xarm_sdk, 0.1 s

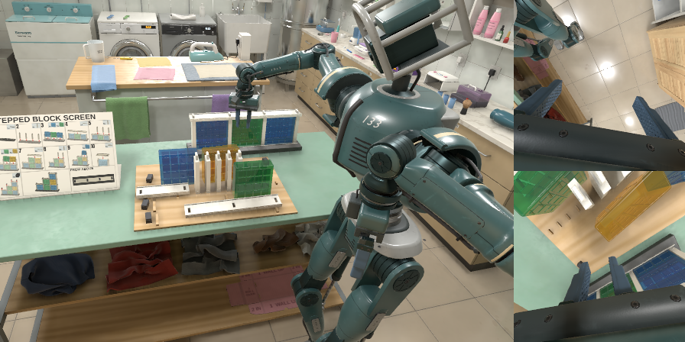R 283 -541 244, -2 -4 -100, 92 -39 0, 30. L 238 303 373, 0 -1 -100, 57 82 -1, 110. Base. Camera 588 738 855, -24 -81 -53, -97 24 7
right.set_servo_cartesian([283.4, -540.9, 243.6, 179.9, 2.5, 67.2])
right.set_gripper_position(229)
left.set_servo_cartesian([238.2, 302.6, 372.9, -179.7, 0.1, 145.5])
left.set_gripper_position(850)
base.move(0.0, 0.0, 0.0)

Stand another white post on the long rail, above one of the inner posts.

right.set_servo_cartesian([293.3, -510.2, 230.6, 179.9, 4.3, 75.7])
left.set_servo_cartesian([238.3, 302.4, 373.4, -179.7, 0.2, 145.5])
base.move(0.2, 0.0, 0.0)
